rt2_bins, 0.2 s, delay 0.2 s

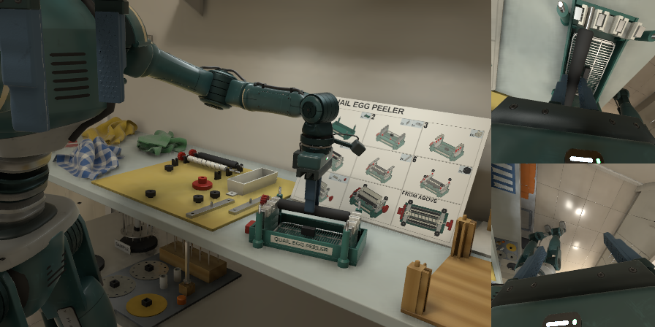R 303 -373 1243, 0 0 -100, 0 -100 0, 110. L 484 276 930, 0 -1 -100, -25 -97 0, 22. Base. Camera 481 -707 1304, -14 95 -28, 99 16 4

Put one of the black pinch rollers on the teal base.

0 128 128 128 128 128 128 0 128 128 128 128 128 128 169 128 128 128
